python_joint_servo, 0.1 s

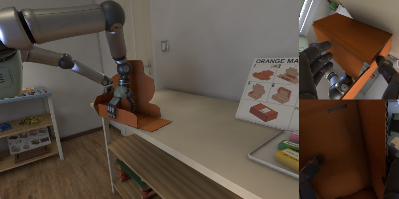R joints 103 8 -122 85 -64 25 -15, 516 -47 29, -17 -1 -98, -98 -1 17, 99, tips 0 -60 143, 23 53 147, 0 56 147, -23 57 146. L joints 77 32 -121 49 17 96 4, 556 150 79, -51 -83 -22, 82 -39 -42, 85, tips 0 62 143, 23 -43 146, 0 -40 146, -23 -40 146. Torso joints 702. Base. Camera 127 -892 326, 54 81 -24, 82 -57 -7
right.servo_j([1.792, 0.146, -2.127, 1.475, -1.120, 0.429, -0.268])
right.gripper.move(0.099)
right.move_thumb(0.000, -0.060, 0.143)
right.move_index(0.023, 0.053, 0.147)
right.move_middle(0.000, 0.056, 0.147)
right.move_ring(-0.023, 0.057, 0.146)
left.servo_j([1.349, 0.559, -2.121, 0.855, 0.295, 1.682, 0.062])
left.gripper.move(0.085)
left.move_thumb(0.000, 0.062, 0.143)
left.move_index(0.023, -0.043, 0.146)
left.move_middle(0.000, -0.040, 0.146)
left.move_ring(-0.023, -0.040, 0.146)
torso.move(0.702)
base.move(0.000, 0.000, 0.000)

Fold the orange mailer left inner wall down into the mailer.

right.servo_j([1.773, 0.125, -2.142, 1.426, -1.132, 0.477, -0.292])
right.gripper.move(0.095)
right.move_thumb(0.000, -0.055, 0.145)
right.move_ring(-0.023, 0.053, 0.147)
left.servo_j([1.387, 0.601, -2.173, 0.948, 0.342, 1.586, 0.053])
left.gripper.move(0.082)
left.move_thumb(0.000, 0.059, 0.143)
left.move_index(0.023, -0.041, 0.146)
left.move_middle(0.000, -0.041, 0.146)
